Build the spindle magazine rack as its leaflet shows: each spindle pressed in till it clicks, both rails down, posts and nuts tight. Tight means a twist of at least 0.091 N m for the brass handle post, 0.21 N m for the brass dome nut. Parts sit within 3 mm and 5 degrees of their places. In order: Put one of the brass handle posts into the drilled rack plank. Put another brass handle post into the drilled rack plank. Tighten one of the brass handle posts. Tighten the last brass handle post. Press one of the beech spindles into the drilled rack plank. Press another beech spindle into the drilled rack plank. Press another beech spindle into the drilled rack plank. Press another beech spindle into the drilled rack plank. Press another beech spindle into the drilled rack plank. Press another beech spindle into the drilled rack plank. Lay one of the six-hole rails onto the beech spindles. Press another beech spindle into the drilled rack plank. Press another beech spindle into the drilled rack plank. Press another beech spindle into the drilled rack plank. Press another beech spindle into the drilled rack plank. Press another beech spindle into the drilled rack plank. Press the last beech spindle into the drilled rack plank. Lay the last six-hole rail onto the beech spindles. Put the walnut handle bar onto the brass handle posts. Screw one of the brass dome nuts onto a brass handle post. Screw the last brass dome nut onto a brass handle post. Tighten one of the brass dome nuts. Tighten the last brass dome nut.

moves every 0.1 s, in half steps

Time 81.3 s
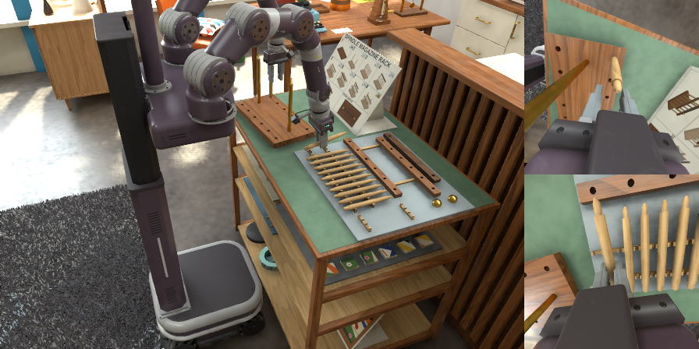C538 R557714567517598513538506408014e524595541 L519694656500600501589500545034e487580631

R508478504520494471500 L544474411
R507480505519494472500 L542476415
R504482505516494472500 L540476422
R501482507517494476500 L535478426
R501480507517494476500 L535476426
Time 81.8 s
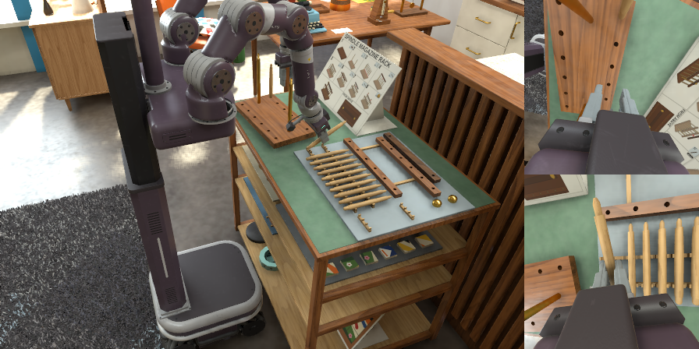C538 R559709569538587530545511411014e520592539 L530688635500600501589500545034e493574617

R504478505517494473500 L539476417
R507478502517494471500 L545472410
R507476505519494467500 L547472406
R507476505519494467500 L546472407
R505474506519494467500 L546476407
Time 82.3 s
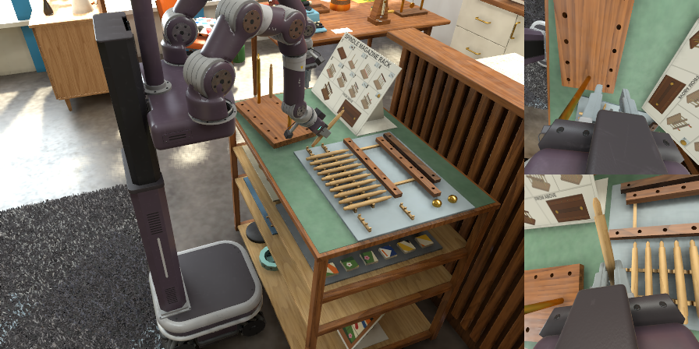C538 R560703571558568545553511416014e517595537 L541682612499600501589500545034e497571603

R506474508519494467500 L547480406
R505474509519494467500 L546486404
R503474507519494467500 L545490405
R503474507518496468500 L539494417
R503472507517496466500 L530496435
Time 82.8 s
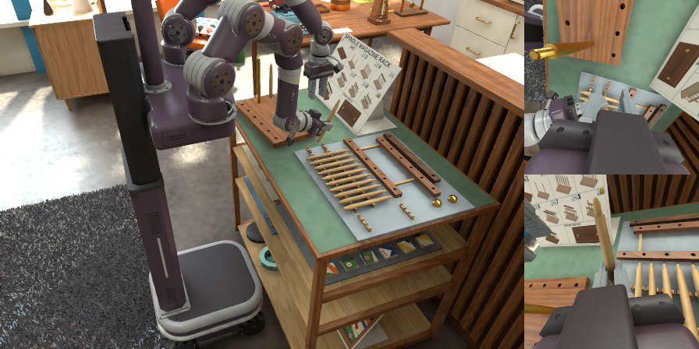C538 R562696573571540557559508420014e516603536 L552679589499600501589500545034e502573589

R505472509518496465500 L515498465
R503472510518496465500
R503472510518498465500
R502474509518498468500e441558455 Le501500502
R499478506515498470500e449552459 Le501498502
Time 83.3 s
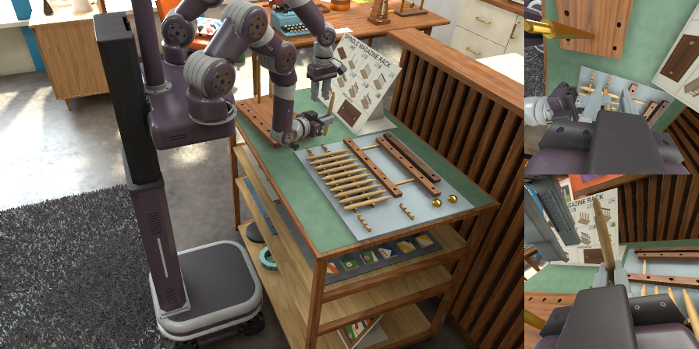C538 R563690575577509563563502422014e512615534 L554680586499600500589500545034e503574586

R497478503511498476500e479536483 Le503498500
R497488503507500487500
R500496503
L500500500
hold
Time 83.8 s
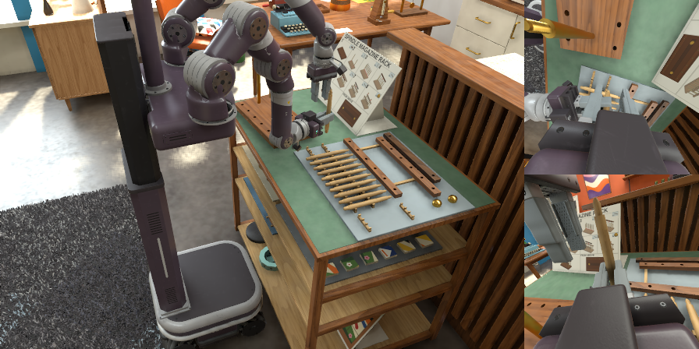C538 R563688576578500563563500422014e509620532 L554679586499600500589500545034e503574587

hold
hold
L496498501
R499498498
L497500503
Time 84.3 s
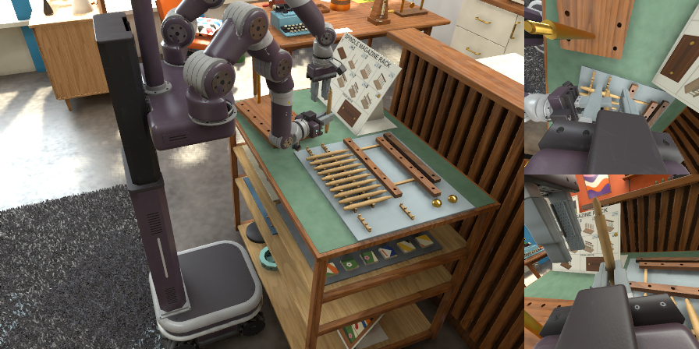C538 R563688575578500563563500422014e509620532 L554679586499600500589500545034e503574587

hold
R497498500 L497498500
hold
L508500475
L528502439499502498500
L535504426
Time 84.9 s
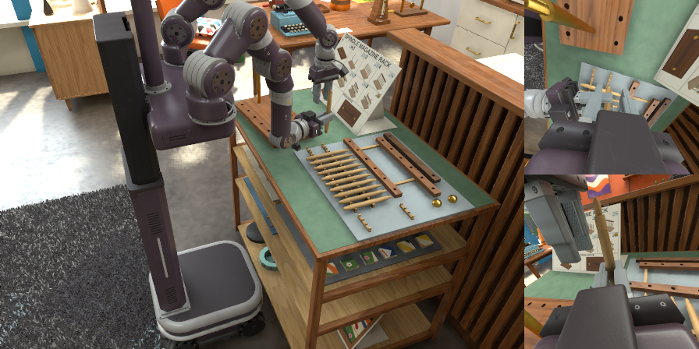C538 R563688575578500563563500422014e509620532 L556680581500600500590500544034e504576584

L528502436
L516502459
L506498482
hold
L497498503499500498466
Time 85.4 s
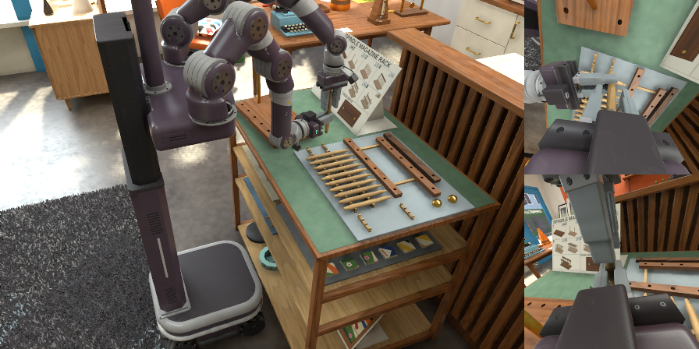C538 R563688575578500563563500422014e509620532 L561680571500600500590500544034e506579578

hold
hold
hold
R497498500500500500520
L497498500
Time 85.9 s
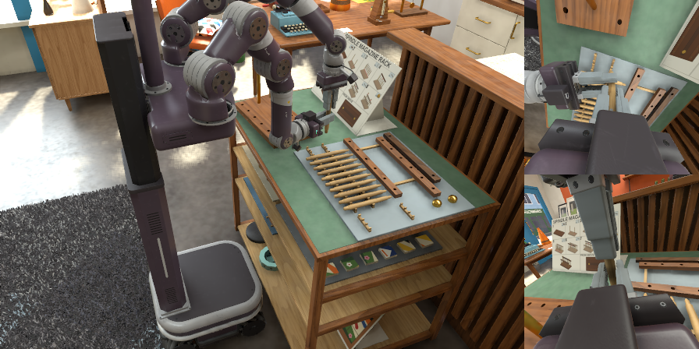C538 R563688575578500563563500422034e509620532 L561680572500600500590500544014e506579579

hold
R483498488
R459498469
R458502464497500505500e503488497 L490496516e501500502
R481506477493500513500e512476503 L478492543e498494510
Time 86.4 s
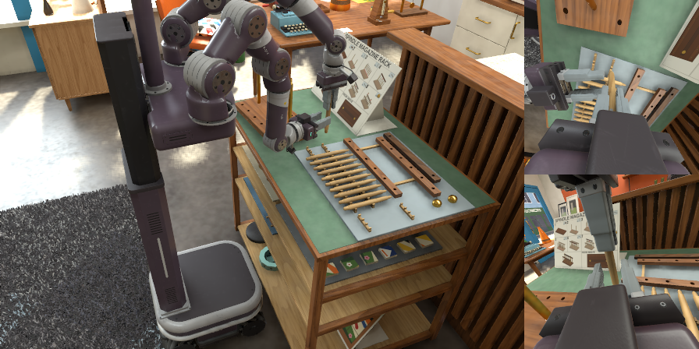C538 R557688570578502563563500422034e508618531 L560680573500600500590500544014e506579579

R501510489489502522500 L466490573e484474544
R508516494484504528500e506476498 L457490593e481468553
R508516491481504533500 L449492603
R506516488480506536500 L447494604
R504516486480506536500 L447496604
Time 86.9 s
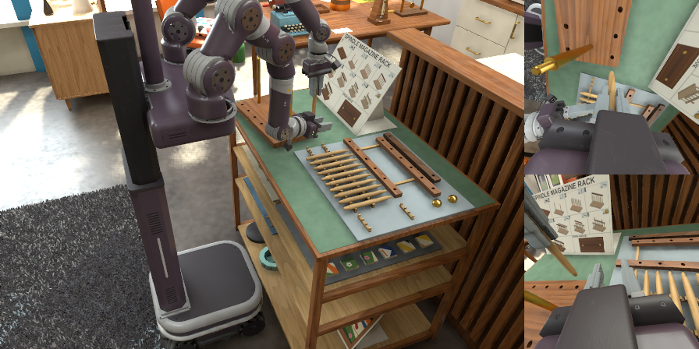C538 R559692568575530559560505420034e511606530 L550679596501600499590500544014e500571593

R504518486482506535500 L448498601
R504518486482506535500 L448498601
R504518489481506533488 L449498603
R501518489479506535500 L447498604501498502500
R500518487482506535500 L446498602
